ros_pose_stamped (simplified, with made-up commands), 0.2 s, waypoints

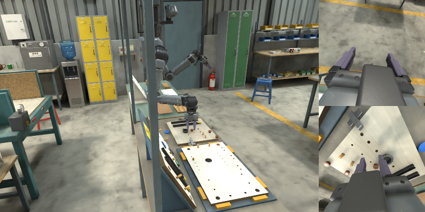R 211 -506 75, 0 -1 -100, -88 48 -1, 39. L 640 277 355, 69 7 -72, 2 -100 -7, 94. Base. Camera -220 -1851 821, 14 92 -37, 99 -16 -4
right_pose: {position: {x: 0.2111, y: -0.5059, z: 0.0753}, orientation: {x: 0.511, y: -0.859, z: 0.003, w: 0.000}}
right_gripper: {position: 0.0390}
left_pose: {position: {x: 0.6399, y: 0.2770, z: 0.3551}, orientation: {x: -0.927, y: 0.001, z: -0.373, w: 0.036}}
left_gripper: {position: 0.0940}
base: {forward: 0.0000, left: 0.0000, turn_left: 0.000}

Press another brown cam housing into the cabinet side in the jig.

right_pose: {position: {x: 0.2165, y: -0.4897, z: 0.0743}, orientation: {x: 0.446, y: -0.895, z: 0.003, w: 0.000}}
left_pose: {position: {x: 0.6396, y: 0.2770, z: 0.3552}, orientation: {x: -0.927, y: 0.001, z: -0.373, w: 0.036}}
base: {forward: 0.0000, left: 0.0001, turn_left: 0.000}
